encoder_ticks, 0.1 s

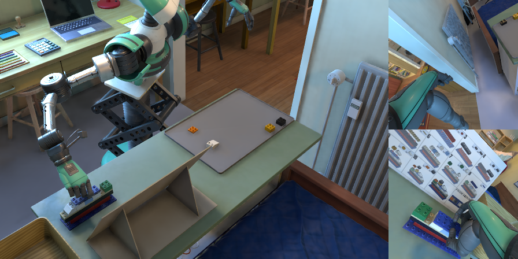R joints 115 134 -95 85 102 -56 -32, 204 -754 76, 10 -5 -99, 91 -39 11, 7, tips 17 31 106, 18 62 108, 6 45 63, -10 43 56, -22 42 51. L joints 6 55 55 129 74 -110 9, 362 437 210, 0 0 -100, -100 0 0, 96, tips 15 12 123, 21 -106 124, 4 -106 125, -13 -107 122, -28 -104 102. Torso joints 175. Base. Camera 876 -1442 1115, -29 71 -64, 92 38 1
3358,3576,971,3012,3209,1416,1680,7,17,31,106,18,62,108,6,45,63,-10,43,56,-22,42,51,2115,2669,2678,3521,2887,797,2153,96,15,12,123,21,-106,124,4,-106,125,-13,-107,122,-28,-104,102,175,0,0,2048

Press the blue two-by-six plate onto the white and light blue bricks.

3364,3576,958,3007,3210,1423,1673,0,17,34,105,19,57,106,6,44,63,-11,43,56,-21,41,51,2116,2671,2676,3522,2888,797,2156,96,15,12,123,21,-106,124,4,-106,125,-13,-107,122,-28,-104,102,174,0,0,2048
